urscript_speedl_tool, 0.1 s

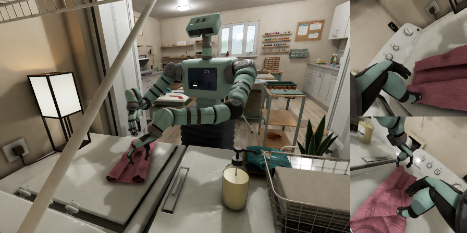R -213 365 785, 19 97 -13, -19 -9 -98, 40, tips 13 13 104, 18 66 105, 4 65 105. L -167 393 579, -17 98 -9, 81 19 55, 49, tips 13 -9 104, 18 -70 105, 3 -70 105. Base. Camera 470, -2 35 94, 100 6 0

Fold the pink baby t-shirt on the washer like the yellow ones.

speedl(in_tool([0.016, -0.002, -0.011, 0.02, -0.16, -0.09]), a=5) # right
rq_move(129) # right
set_thumb([0.000, 0.000, 0.000]) # right
set_index([0.000, 0.000, 0.000]) # right
set_middle([0.000, 0.000, 0.000]) # right
speedl(in_tool([0.008, 0.018, -0.012, -0.16, -0.11, -0.49]), a=5) # left
rq_move(100) # left
set_thumb([0.000, 0.000, 0.000]) # left
set_index([0.000, 0.000, 0.000]) # left
set_middle([0.000, 0.000, 0.000]) # left
set_base([0.000, 0.000, 0.00])
